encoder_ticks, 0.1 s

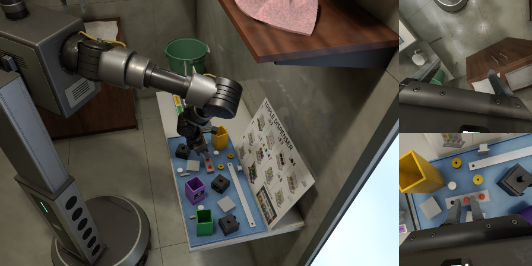R joints 63 75 -124 118 -27 -54 -17, 297 -517 915, 27 -31 -91, -76 -65 0, 22. L joints 125 36 -126 98 -73 25 147, 539 329 1261, 0 0 -100, 0 100 0, 110. Torso joints 935. Camera -493 -888 1941, 62 32 -72, 47 -88 1
2768,2904,634,3396,1738,1434,1855,22,3470,2462,613,3162,1222,2338,3716,110,935

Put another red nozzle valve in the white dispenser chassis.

2727,2905,664,3384,1766,1436,1827,22,3471,2462,614,3163,1221,2338,3716,110,934
